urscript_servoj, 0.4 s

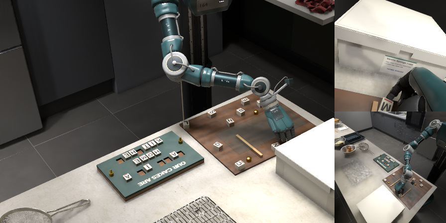R joints 46 10 -72 73 18 -53 75, 600 123 32, 1 30 -95, 100 0 1, 14, tips 15 26 125, 15 66 126, 6 44 74, -10 40 66, -21 39 59. Torso joints 889. Base. Camera 1990 -693 1268, -80 21 -57, 30 95 -7
servoj([0.8104, 0.1820, -1.2602, 1.2674, 0.3123, -0.9240, 1.3065])
rq_move(218)
set_thumb([0.015, 0.026, 0.125])
set_index([0.015, 0.066, 0.126])
set_middle([0.006, 0.044, 0.074])
set_ring([-0.010, 0.040, 0.066])
set_little([-0.021, 0.039, 0.059])
set_torso([0.889])
set_base([0.000, 0.000, 0.0000])

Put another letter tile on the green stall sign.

servoj([0.8644, 0.2387, -1.2643, 1.3738, 0.4042, -0.9708, 1.2532])
rq_move(255)
set_thumb([0.016, 0.040, 0.121])
set_index([0.017, 0.051, 0.121])
set_middle([0.007, 0.044, 0.069])
set_ring([-0.010, 0.041, 0.061])
set_little([-0.020, 0.040, 0.055])
set_base([0.000, 0.000, 0.0002])
